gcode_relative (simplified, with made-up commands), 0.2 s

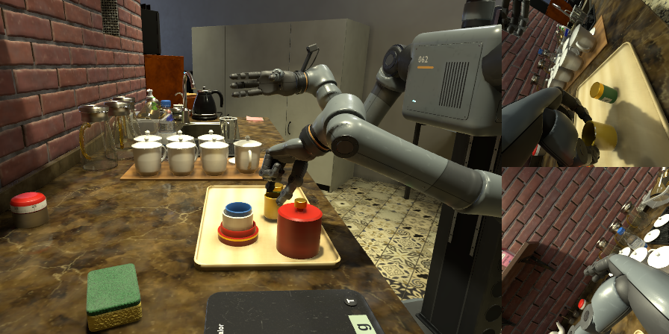R 587 -128 290, 74 67 -1, 67 -74 -11, 96, tips 17 -13 122, 29 106 124, 6 107 125, -18 107 121. L 596 101 64, 41 5 -91, -29 95 -8, 22, tips 16 -18 123, 26 -70 125, 6 -44 68, -13 -40 60. Camera 816 749 327, -24 -93 -29, -97 25 2

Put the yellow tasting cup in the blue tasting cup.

T2 G91 G1 X1.6 Y0.9 Z21.8 A0.0 B0.0 C0.7 S7.2
T2 M100 (index) -0.1 1.0 -0.3
T2 M100 (middle) 0.0 0.0 -2.4
T2 M100 (ring) 0.0 -1.0 -2.4
